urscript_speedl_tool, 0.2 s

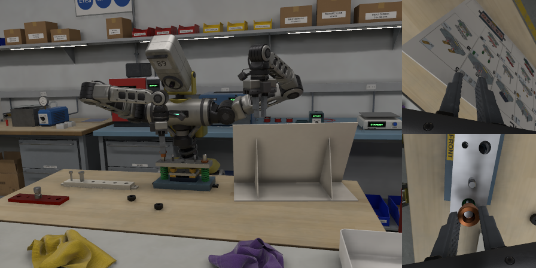R -165 321 1359, 0 100 0, 10 0 -100, 27. L 203 171 1221, 0 100 0, 90 0 44, 19. Base. Camera 467, -1 19 98, 100 4 0

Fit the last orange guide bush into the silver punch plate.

speedl(in_tool([-0.001, -0.001, 0.024, 0.00, 0.00, 0.00]), a=5) # right
rq_move(216) # right
speedl(in_tool([0.000, 0.000, 0.000, 0.00, 0.00, 0.00]), a=5) # left
rq_move(210) # left
set_base([0.000, 0.000, 0.00])
